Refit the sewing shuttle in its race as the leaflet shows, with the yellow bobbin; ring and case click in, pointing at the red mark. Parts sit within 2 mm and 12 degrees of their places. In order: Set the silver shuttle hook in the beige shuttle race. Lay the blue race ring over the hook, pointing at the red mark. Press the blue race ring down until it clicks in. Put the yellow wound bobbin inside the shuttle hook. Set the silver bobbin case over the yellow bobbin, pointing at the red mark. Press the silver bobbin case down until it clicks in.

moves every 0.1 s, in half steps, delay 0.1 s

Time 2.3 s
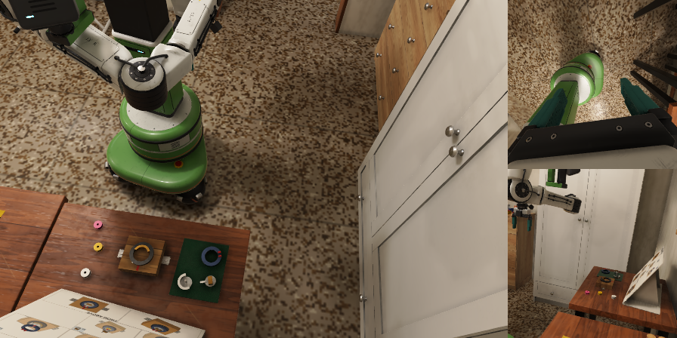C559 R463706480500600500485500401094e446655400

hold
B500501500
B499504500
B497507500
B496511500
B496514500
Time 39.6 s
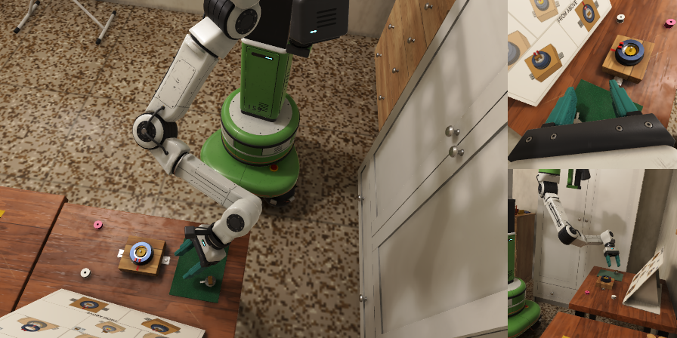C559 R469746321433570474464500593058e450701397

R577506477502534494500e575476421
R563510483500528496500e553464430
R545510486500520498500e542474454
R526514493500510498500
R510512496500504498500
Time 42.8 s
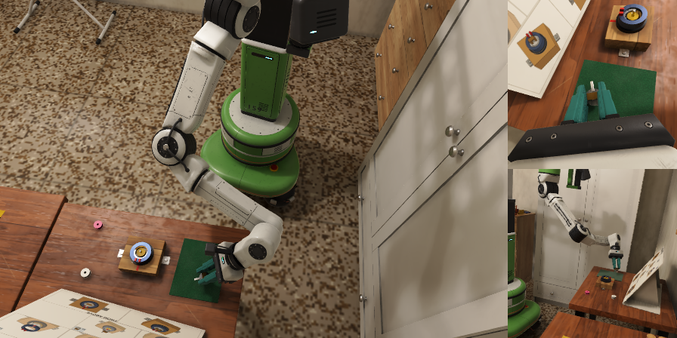C559 R474752318434572479470500595021e453697390

R427476523500446500500
R423480525500442500500
R421480527500442500500
R423480527502442500500
R425482527502440500500
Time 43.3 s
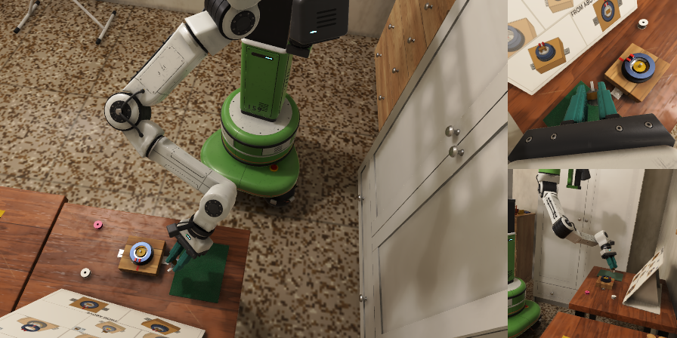C559 R454746324453572449426500567021e423684412

R425482527500440500500
R425482527500442500500
R431484525500446498500
R443494520500456498500
R457504514500468500500
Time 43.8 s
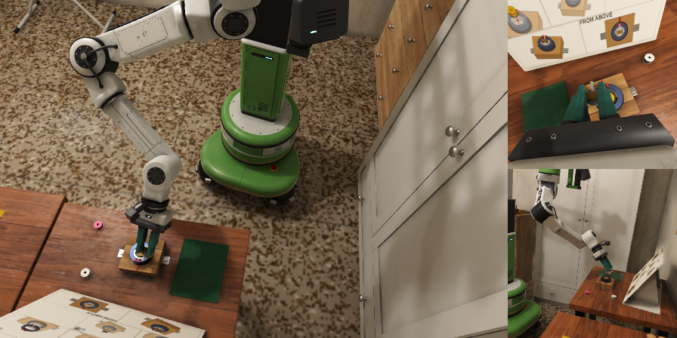C559 R436743331483573433403500524021e407663435

R476516507500480500500
R486520503
R496518500500498500500
R498512500
hold
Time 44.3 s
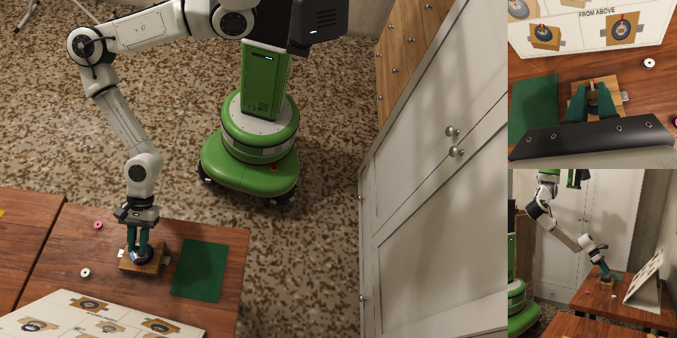C559 R433747332489573432401500515021e406664438

hold
hold
R500502500
R500504500498500500500
R500506500
R500504500
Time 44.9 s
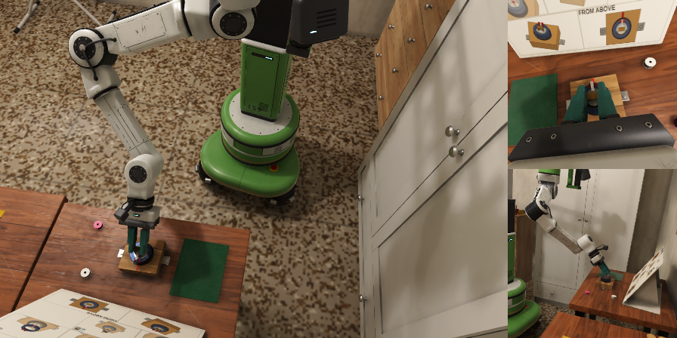C559 R432749332489572432401500515021e407665439

R500504500
R502504500
hold
hold
R500502500
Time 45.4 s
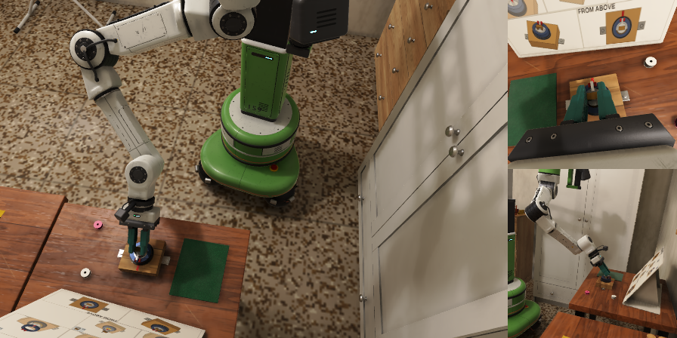C559 R433749332489572431401500515021e407666439

hold
R500496502
hold
hold
R502500498
R502504498
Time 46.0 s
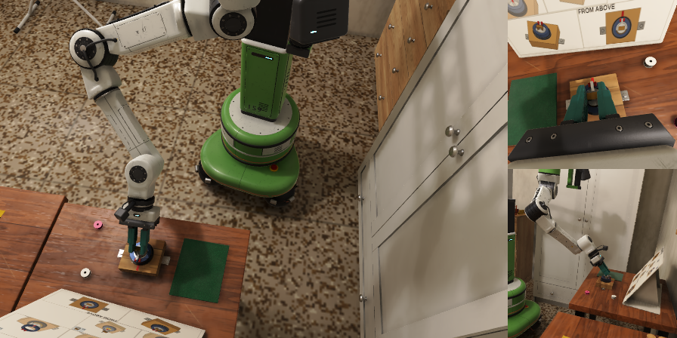C559 R433749332489572432401500515021e407666439

R500504500
hold
hold
R500500502502500500500
R500496502
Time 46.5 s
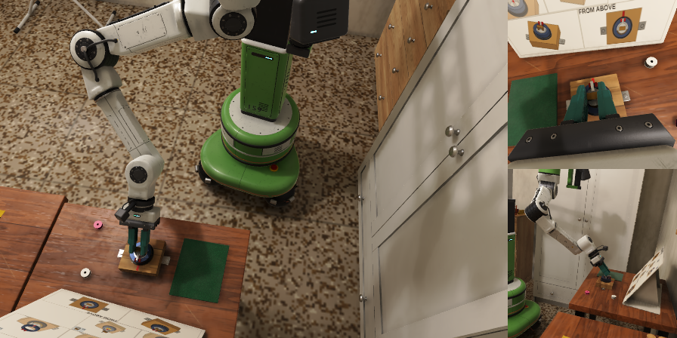C559 R433749332489572432401500515021e407666439

hold
R500498500
R498502500
R500504500
R500504500
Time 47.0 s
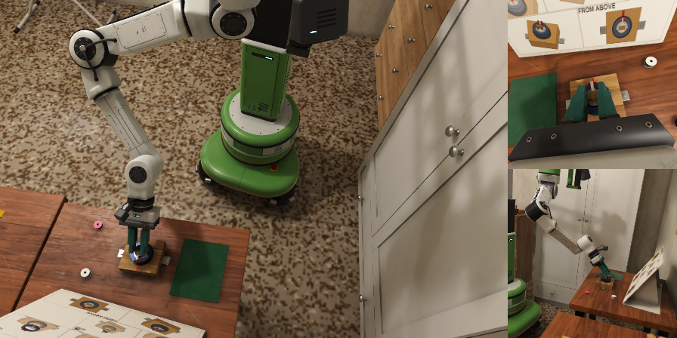C559 R433749332490572432401500515021e407666439

hold
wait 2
R500500500
R500502500
R500502502
R500502504
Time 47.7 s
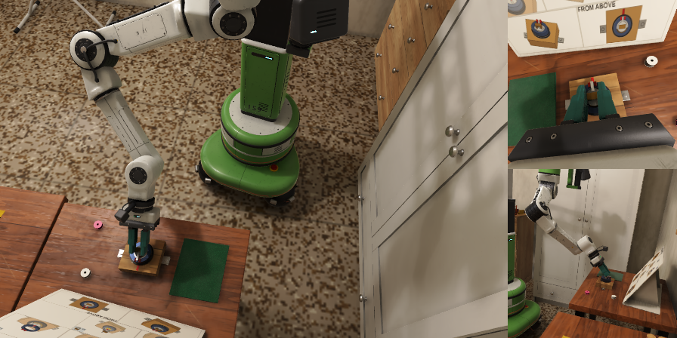C559 R433750332489572432401500515021e407666439

R500504502
hold
R500504500
R500502498
R500502498
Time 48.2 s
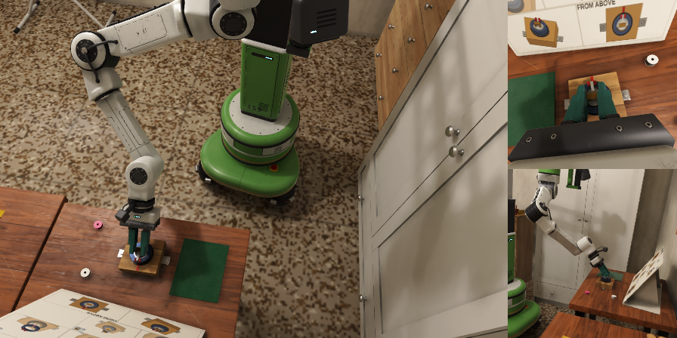C559 R433751332489572432401500515021e407667439

R500502498500500500511
hold
hold
hold
hold
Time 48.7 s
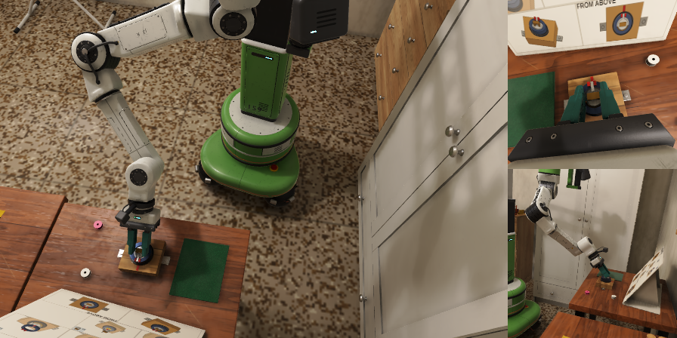C559 R433752332489572432401500515032e407667438

hold
R500496500
R500484502
R502474502
R500478502
hold
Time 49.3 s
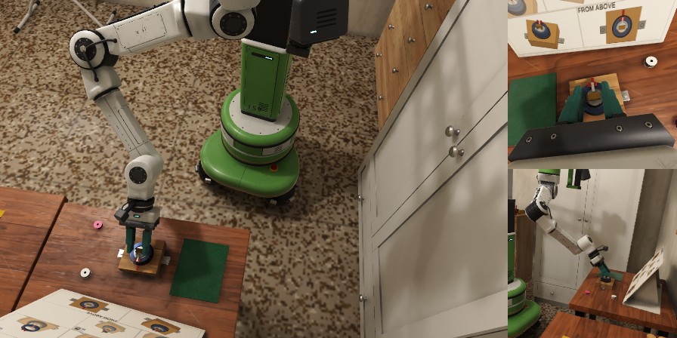C559 R433748332490572432401500515032e406664439

hold
R500500500500500500475
hold
hold
hold
hold
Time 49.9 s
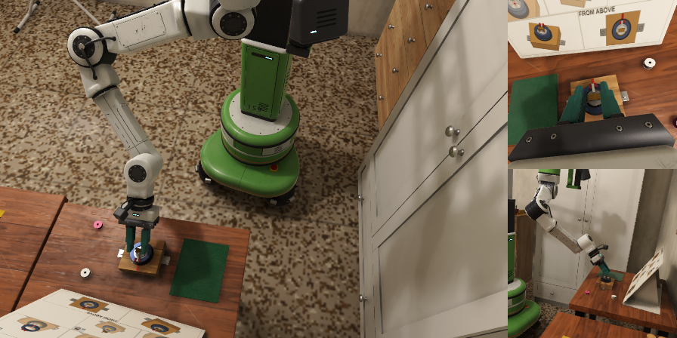C559 R433748332490572432401500515015e406664439

hold
hold
hold
R500502500
R500508500
R502514500
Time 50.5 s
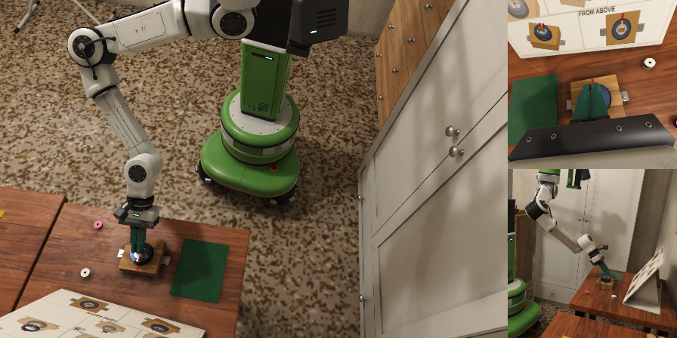C559 R433748332489572432401500515004e406665439

R502518500
R500518500
R500522502
R500522500
R500522500
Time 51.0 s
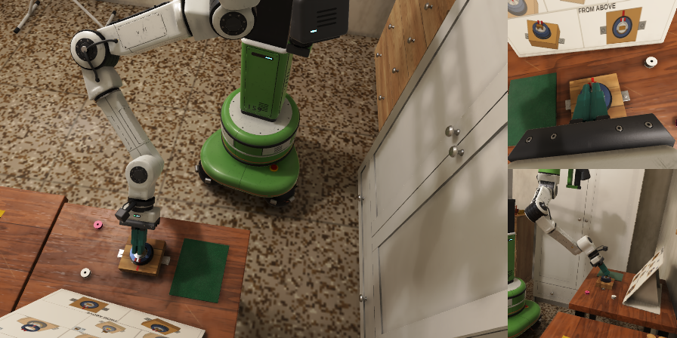C559 R433750332489571431401500515004e407667439

hold
hold
R500508500
R500496500504500498540
R500488500502500500540
R500480500502500500540
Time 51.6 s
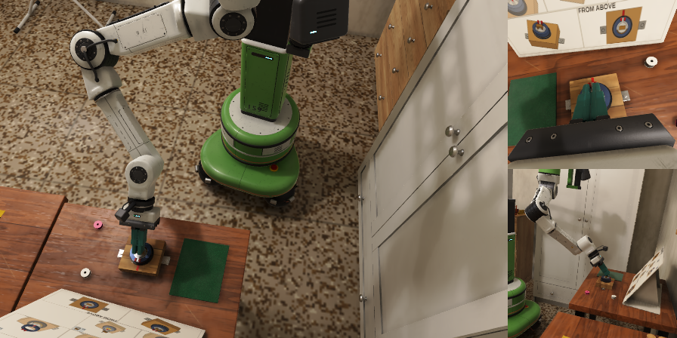C559 R433749332490572432401500515004e406665439

R502470504500500500540
R504460510500500500540
R505452520500500500540
R509450526500500500540
R511452528500500500540
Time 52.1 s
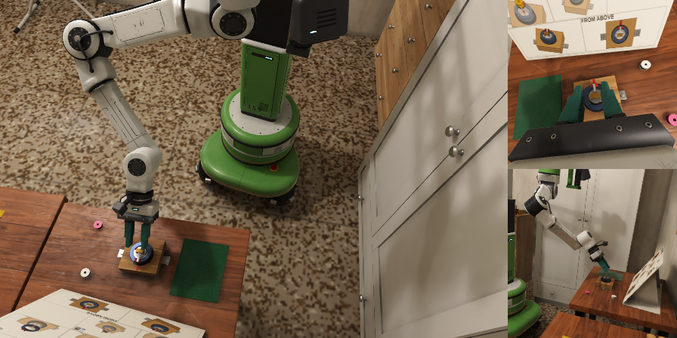C559 R434738336490572432401500515045e404656441

R511460528500500500540
R509472522500500500540
R505482514
hold
hold
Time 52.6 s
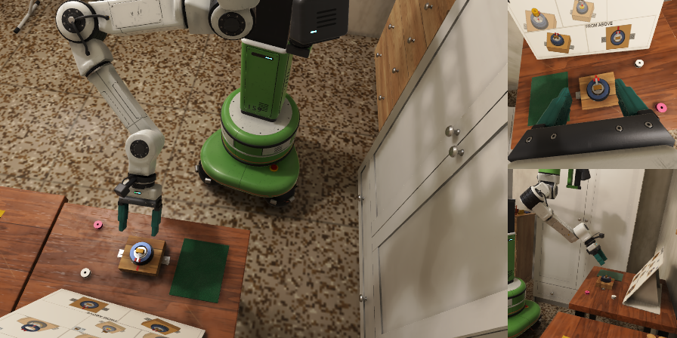C559 R436731341489572432401500515090e403650445

R502500500
hold
hold
hold
hold
